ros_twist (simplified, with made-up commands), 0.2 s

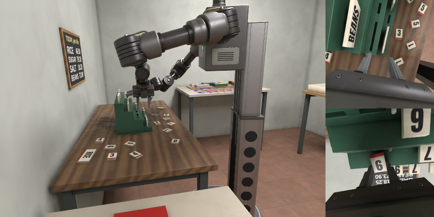R 608 -208 178, 93 25 -27, -29 95 -13, 35. L 450 52 157, 10 -34 -94, -96 -26 0, 47. Base. Camera 240 1108 419, 10 -96 -25, -100 -9 -4

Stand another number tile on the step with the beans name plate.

right_twist: {linear: {x: -0.002, y: 0.003, z: -0.022}, angular: {x: 0.00, y: 0.00, z: 0.00}}
right_gripper: {position: 0.027}
left_twist: {linear: {x: 0.000, y: 0.000, z: 0.000}, angular: {x: 0.00, y: 0.00, z: 0.00}}
left_gripper: {position: 0.047}
cmd_vel: {linear: {x: 0.000, y: 0.000}, angular: {z: 0.00}}
